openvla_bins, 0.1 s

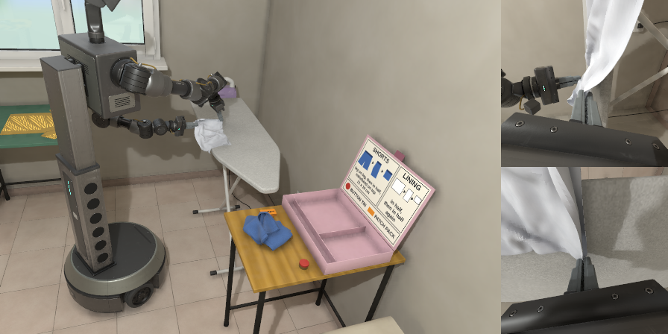R -176 -287 2159, 21 73 65, -47 -50 73, 2. L -313 -240 2090, 89 -10 44, -27 66 70, 2. Base. Camera 1049, 9 -84 -53

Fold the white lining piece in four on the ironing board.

129 126 124 128 128 128 9 129 126 125 138 127 133 0 128 128 128
